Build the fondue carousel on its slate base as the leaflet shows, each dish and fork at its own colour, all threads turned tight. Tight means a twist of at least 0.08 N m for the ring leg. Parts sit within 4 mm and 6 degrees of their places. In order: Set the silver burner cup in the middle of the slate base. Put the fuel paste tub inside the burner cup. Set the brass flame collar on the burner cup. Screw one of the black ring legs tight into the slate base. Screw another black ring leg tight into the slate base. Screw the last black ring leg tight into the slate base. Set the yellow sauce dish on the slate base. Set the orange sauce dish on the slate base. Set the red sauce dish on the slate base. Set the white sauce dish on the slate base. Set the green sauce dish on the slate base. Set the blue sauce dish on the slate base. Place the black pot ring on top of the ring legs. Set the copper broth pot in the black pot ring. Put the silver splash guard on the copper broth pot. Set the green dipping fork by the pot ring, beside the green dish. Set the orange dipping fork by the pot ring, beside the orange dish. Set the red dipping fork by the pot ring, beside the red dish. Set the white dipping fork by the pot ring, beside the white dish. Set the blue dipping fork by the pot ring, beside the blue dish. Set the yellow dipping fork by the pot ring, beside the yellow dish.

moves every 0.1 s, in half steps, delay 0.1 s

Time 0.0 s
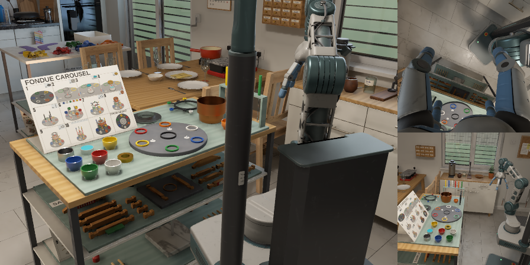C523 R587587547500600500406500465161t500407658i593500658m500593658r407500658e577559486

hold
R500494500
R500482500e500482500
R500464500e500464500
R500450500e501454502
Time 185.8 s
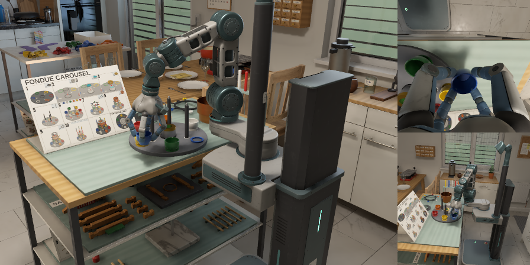C523 R454637577483599503402483508051t500465657i536500657m500535658r466500657e523542595

R623480533501494497500e617512576
R616478550499494498500e615510577
R608474567e619506558
R597476584498496496500e626504525
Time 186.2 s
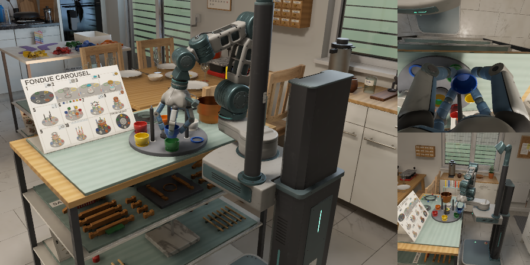C523 R478633585484599502401483504051t500465657i536500657m500535658r466500657e548545610

R585482592501496497500e617498494
R570504597501496497500e591492467
R558528592e556488455
R537556571499498498500e513486463
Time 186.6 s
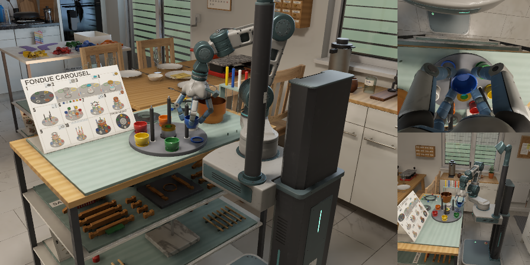C523 R495632604484599502401484501051t500465657i536500657m500535658r466500657e572545610

R523572547e482488477
R510564526e472494489
R503546512e475498494
R501526502m501479492e485500496
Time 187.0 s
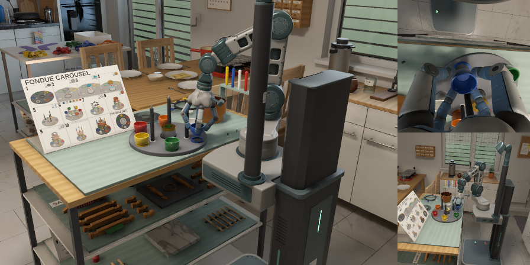C523 R499645613485599501401485501051t500465657i536500657m500535658r466500657e571542605

R500516500m501479492e492500497
Rm501479492
Rm501479492
Rm501479492
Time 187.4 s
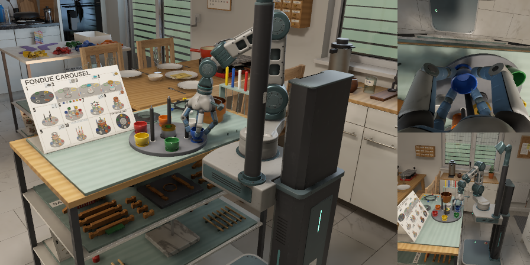C523 R499648613485599501401485501051t500465657i536500657m500535658r466500657e568543604

Rm501479492
Rm502479492
Rm502479492r517500494
Rm502479492
Rm502479492
Rm502479492
Rm502479492
Rm502479492
R500502500m502479492
R501508497m502479492
R501512497m502479492
R500514500m502479492
R498510501m502479492
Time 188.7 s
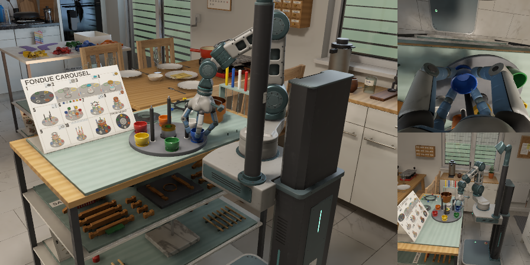C523 R500649613485599501401485501051t500465657i536500657m500535658r466500657e567543604

R500508500m502479492
Rm502479492
Rm502479492
Rm502479492
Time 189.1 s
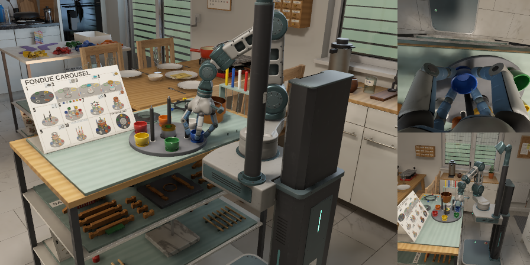C523 R500651613485599501401485501051t500465657i536500657m500535658r466500657e566543604

Rm502479492
Rm502479492
Rt500511497m502479492
Rm502479492
R500502500t500509497i486500495m502484494r513500495
Rt500503499i495500499m501495499r505500499
R500500500t500499500i501500500m500501500r499500500
Rt500497500i503500500m500503500r497500500
Rt500495500i505500500m500505500r495500500
Rt500492500i508500500m500509499r491500500
Rt500494500i506500500m500507499
Ri503500500m500504499r495500500
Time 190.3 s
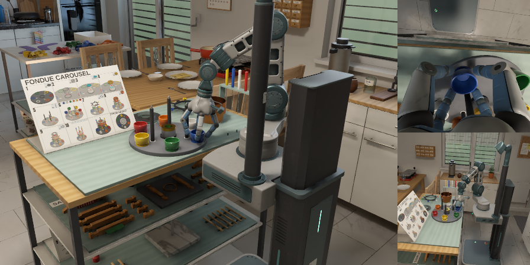C523 R500651613485599501401485501066t500458657i542500657m500542658r459500658e566543604

hold
R500490500
R498476501t500496500i504500500m500504500r496500500
R488452503t500484500i516500500m500516500r484500500
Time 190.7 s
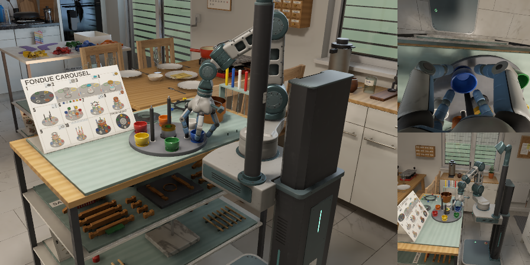C523 R500650613485599501401485501070t500456657i544500657m500545657r456500658e567543604

R475430508t500473500i528500500m500527500r473500500
R452418521t500466500i536500500m500535500r464500500
R430418539501500497500t500473500i529500500m500532500r468500499
R420430564500498496500t500484500i521500499r479500499
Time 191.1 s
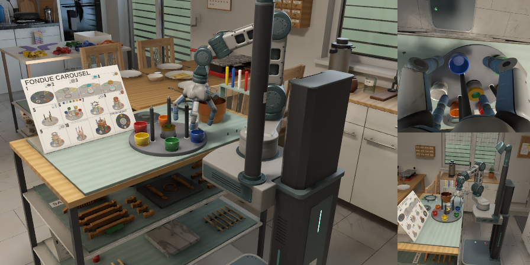C523 R493635616485599501401485501129t500425658i573500658m500573658r427500659e569543604

R424444586499498494500t500491500
R441460607499494494500
R456474619502488495500
R471486628502484495500e436524551
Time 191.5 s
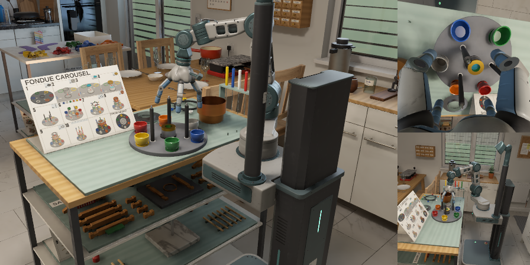C523 R479624634489599500401489497158t500412658i588500657m500589657r412500657e554543610

R482494631502482495500
R492502635502480495500
R497506635502480495500
R504508632502480495500
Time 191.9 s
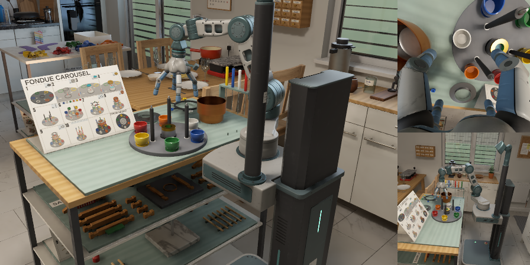C523 R476623661493600499402493483158t500412658i588500657m500589657r412500657e542549621

R513510632502482495500
R517514632502482495500
R517518632505480496500
R521522630505482496500
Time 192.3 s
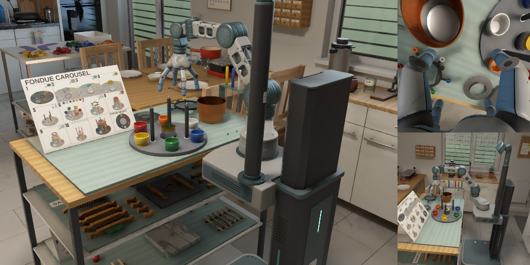C523 R478625688498600499405497470158t500412658i588500657m500589657r412500657e532557636

R526528625503484496500
R526544621503490496500
R526558617
R521572594
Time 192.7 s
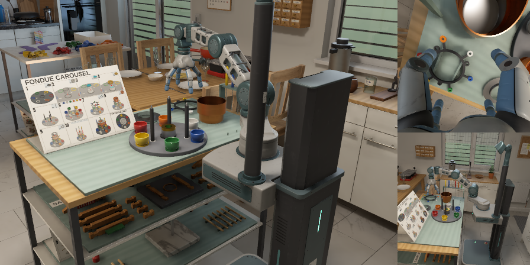C523 R484632713500600499408500461158t500412658i588500657m500589657r412500657e525570652

R515582568503500501500
R510572539
R505554520
R501534506
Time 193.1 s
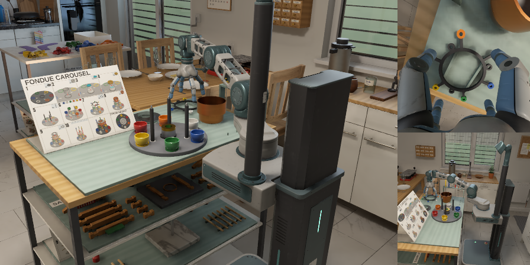C523 R487646726500600500408500460158t500412658i588500657m500589657r412500657e520584662

R499520503502500499500
hold
R498504501
hold
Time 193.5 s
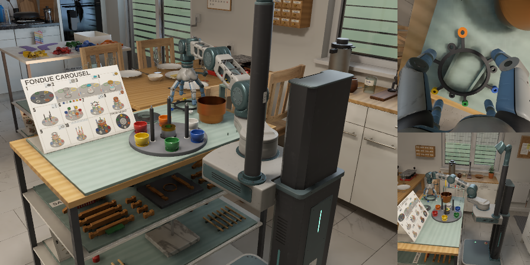C523 R487650726500600500408501460158t500412658i588500657m500589657r412500657e520585662

hold
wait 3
R502508499
R501516497
R501530497498498501500
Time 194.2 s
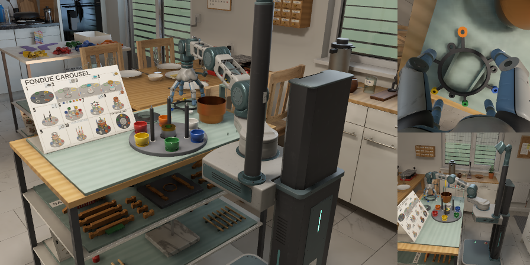C523 R487650726500600501408501460158t500412658i588500657m500589657r412500657e520585662

R502538499t500505500i494500500m500494500r506500500
R502536499t500512500i488500500m500488500r512500500
R500522500i488500500m500488500r512500500
R500510500t500511500i488500500m500489500r512500500
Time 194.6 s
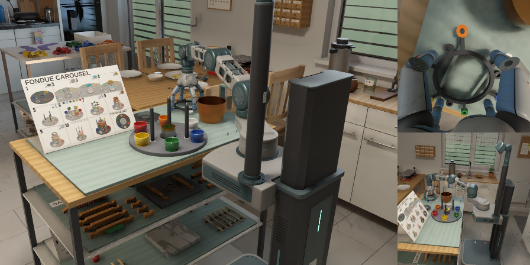C523 R487657726500600500409500460148t500417658i583500658m500584658r417500658e521587662

Rt500498500i494500500r499500500
Rt500505501i491500502m500491502r509500502
Rt500512502i481500503m500481503r520500503
Rt500519502i474500502m500474502r529500502
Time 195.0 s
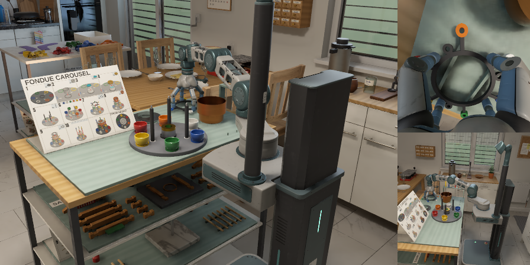C523 R487658726500600500409500460137t500421658i577500657m500577657r422500657e521587663

Rt500518501i474500501
hold
Rm500474501
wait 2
R500490500
R498474496
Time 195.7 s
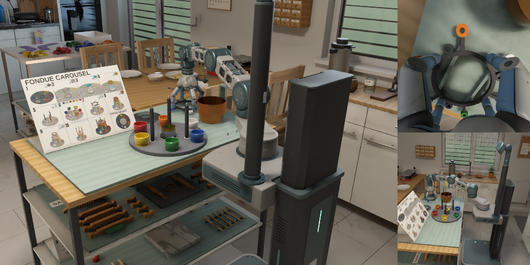C523 R487658726500600500409500460135t500423658i576500658m500577658r423500658e521587663

R492450479500498500500
R483432457500492500500
R475420430500478500500
R468420411500462500500e518430440
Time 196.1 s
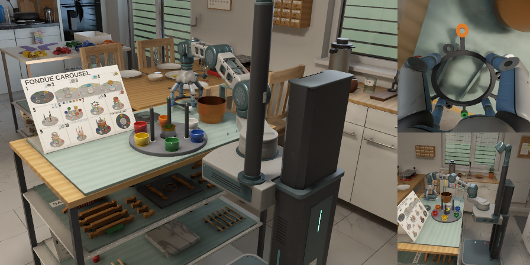C523 R486650722500600500409500458135t500423658i576500658m500577658r423500658e522581660

R467424396500446500500
R470428392500434500500
R473430389500428500500
R476432387498428501500
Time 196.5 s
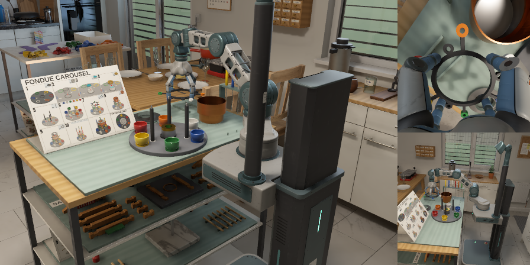C523 R479635702500600501430500429135t500423658i576500658m500577658r423500658e526566646

R483434384497428499500
R490440383499428498500
R491446377499428498500
R491452376497428499500
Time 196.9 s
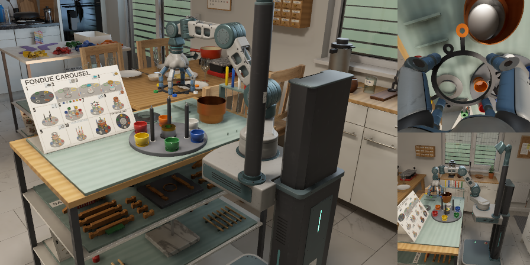C523 R475622678500600501474501403135t500423658i576500658m500577658r423500658e531556632

R488458375497430499500
R485466374497434499500
R482472371500446500500
R481480374500462500500
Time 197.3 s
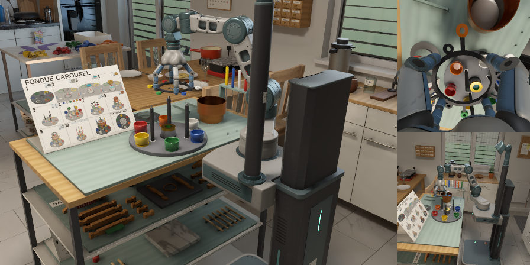C523 R473613652500600500523500403135t500423658i576500658m500577658r423500658e538549619

R481496383497480499500
R485512401497494499500
R490524434
R493528463
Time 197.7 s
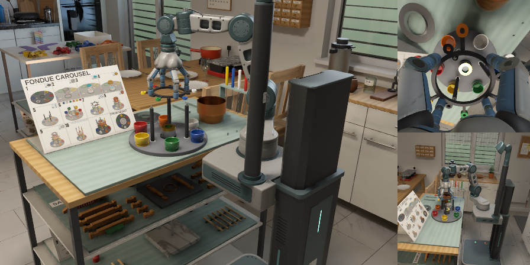C523 R470612628500600500540500409135t500423658i576500658m500577658r423500658e540546612

R496522487
R499514498
hold
R500500500
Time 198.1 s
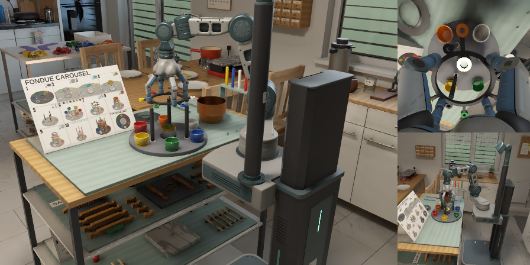C523 R469617623500600500540500408135t500423658i576500658m500577658r423500658e540546611

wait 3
Ri474499501m499474501r527499501
Ri474499501m499474501r527499501
Ri474499501m499474501r527499501
Ri474499501m499474501r527499501
Ri474499501m499474501r527499501
Ri474499501m499474501r527499501
R500502500i474499501m499474501r527499501
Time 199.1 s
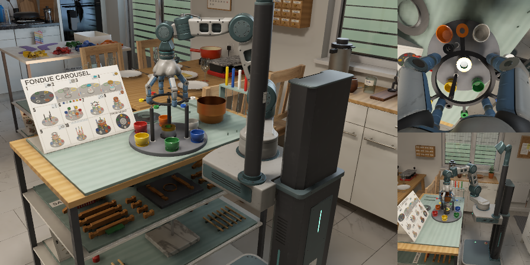C523 R469617623500600500540500408135t500423658i576500658m500577658r423500658e540546611

R503508501i474499501m498474501r527499501
R503514501500498500500i474499501m498474501r527499501
R502518499i474499501m498474501r527499501
R500516500i474499501m498474501r527499501
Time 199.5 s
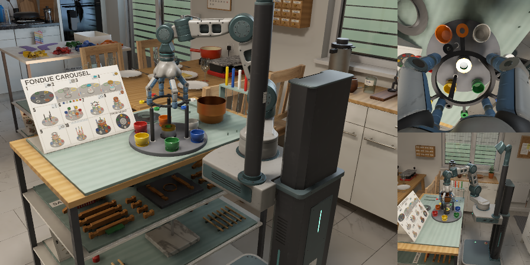C523 R469620624500600500541500409135t500423658i576500658m500577658r423500658e540546611

R500512500i474499501m498474501r527499501
R500506500i474498501m498474501r527498501
Ri474498501m498474501r527498501
Ri474498501m498474501r527498501
Ri474498501m498474501r527498501
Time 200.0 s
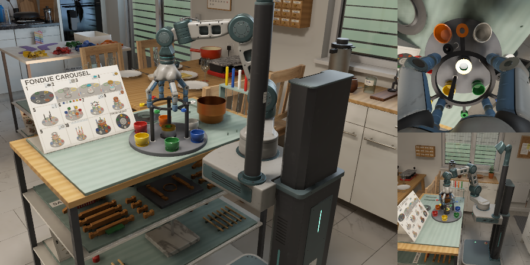C523 R469622624500600500541500409135t500423658i576500658m500577658r423500658e539546611

Ri474498501m498474501r527498501
Ri474498501m498474501r527498501
Ri474498501m498474501r526498501
Rt500513501i481499501m499481501r520499501
Rt500504501i494500501m500494501r507500501
Rt500499500i501500500m500501500r499500500
R500498500t500497500i503500500m500503500r497500500
Rt500495500i505500500m500505500r495500500
Rt500492500i508500500m500508500r492500500
Rt500494500m500506500r495500500
Rt500497500i504500500m500503500
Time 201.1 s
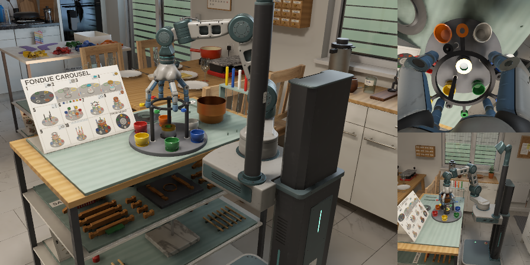C523 R469622624500600500541500409150t500415657i583500658m500584658r416500658e539546611

R501494502i501500500
R501484502t500501500
R511474514500502500500t500498500i503500500m500503500r497500500
R527470538
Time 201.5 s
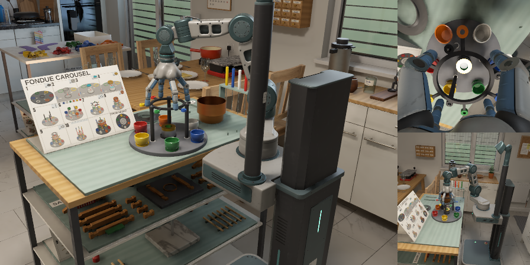C523 R469620624500600500541500409153t500414657i586500658m500586658r414500658e540546611

R549470568500508500500i502500500m500502500
R564474591500516500500
R577484603500522500500e544506517
R581496607500526500500
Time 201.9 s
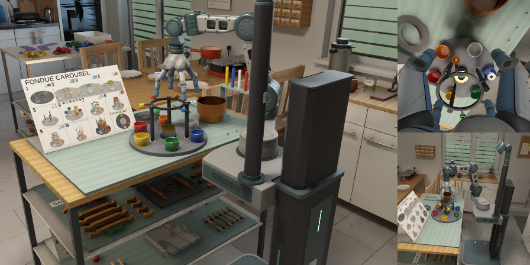C523 R480614639500600500533500406158t500412657i589500657m500589658r411500657e546545613

R584512604502528499500
R583524602502528499500
R584534599502528499500
R586536598500528500500
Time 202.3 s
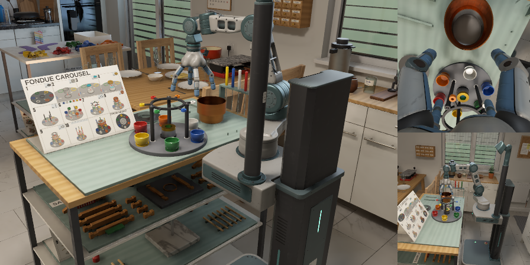C523 R497617661500600500514500401158t500412657i589500657m500589658r411500657e554546616

R580542592500524500500
R571546581502520499500
R554546560502512499500
R534542537
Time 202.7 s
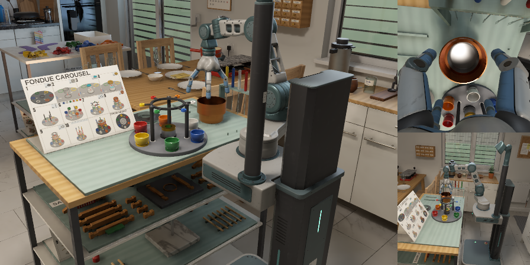C523 R513626679500600499498499400158t500412657i589500657m500589658r411500657e558549623

R515532517
R505520506
R501510502
hold
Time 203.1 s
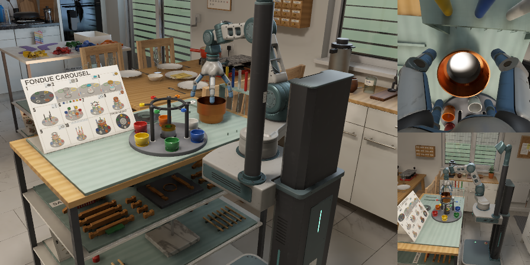C523 R516632682500600500498500400158t500412657i589500657m500589658r411500657e558550626

hold
hold
hold
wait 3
R500508500500502500500
